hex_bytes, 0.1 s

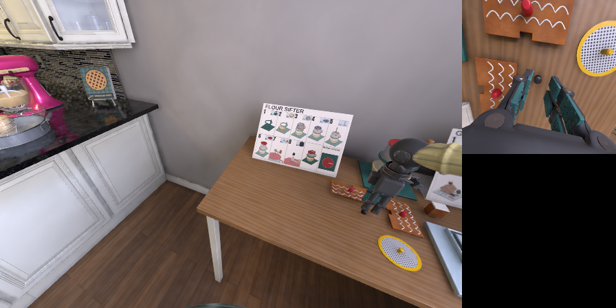R 519 519 407, 0 100 0, -55 0 -83, 32. Base. Camera 1397, 0 58 81, 100 0 0

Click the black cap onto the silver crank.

7F47F9853800800800B67800800800
